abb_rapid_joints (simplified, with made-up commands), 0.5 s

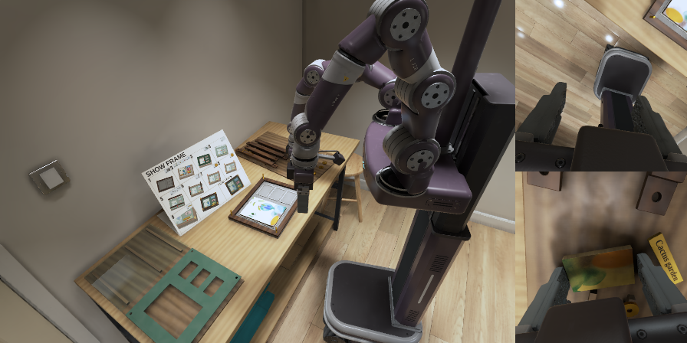R joints 14 60 32 74 1 14 -12, 444 -285 25, 0 0 -100, -5 -100 0, 81. L joints 17 3 17 129 0 29 -11, 316 267 320, 2 0 -100, 11 -99 0, 78. Torso joints 841. Base. Camera 225 854 870, 28 -75 -60, -95 -29 -9
T_ROB_R: MoveAbsJ [14.3,60.1,31.7,74.4,0.9,13.7,-12.3], v10, fine, tool0;
T_ROB_R: g_MoveTo 81.0;
T_ROB_L: MoveAbsJ [17.2,2.8,17.4,129.4,0.3,29.4,-10.9], v10, fine, tool0;
T_ROB_L: g_MoveTo 77.9;
Set_torso [841.2];
Set_base [0.0,0.0,0.0];

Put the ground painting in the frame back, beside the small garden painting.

T_ROB_R: MoveAbsJ [14.3,60.3,31.7,74.2,0.8,13.6,-12.3], v10, fine, tool0;
T_ROB_R: g_MoveTo 69.0;
Set_base [0.1,-0.1,0.0];
